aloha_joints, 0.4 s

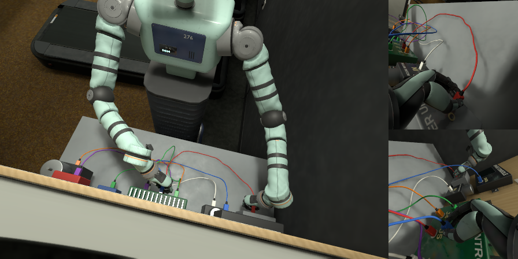R joints 54 13 -45 72 70 -68 -15, 531 62 163, 30 -3 -95, 19 98 2, 11, tips 12 25 104, 21 47 106, 5 50 104. L joints 32 42 -9 62 86 -97 -74, 515 444 92, 29 41 -86, 1 90 44, 11, tips 12 -26 104, 20 -49 106, 6 -50 105. Torso joints 405. Base. Camera 625 134 960, -42 -1 -91, -21 97 9
[0.555, 0.733, -0.159, 1.084, 1.493, -1.694, -1.287, 0.14, 0.012, -0.026, 0.104, 0.020, -0.049, 0.106, 0.006, -0.050, 0.105, 0.935, 0.222, -0.785, 1.261, 1.217, -1.188, -0.255, 0.14, 0.012, 0.025, 0.104, 0.021, 0.047, 0.106, 0.005, 0.050, 0.104, 0.405, 0.000, 0.000, 0.000]

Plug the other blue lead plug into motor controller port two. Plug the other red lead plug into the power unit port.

[0.597, 0.719, -0.165, 1.013, 1.480, -1.679, -1.323, 0.00, 0.015, -0.057, 0.090, 0.017, -0.033, 0.099, 0.004, -0.035, 0.097, 0.951, 0.214, -0.776, 1.202, 1.238, -1.166, -0.309, 0.00, 0.015, 0.057, 0.090, 0.017, 0.032, 0.099, 0.004, 0.035, 0.096, 0.405, 0.000, 0.000, 0.000]
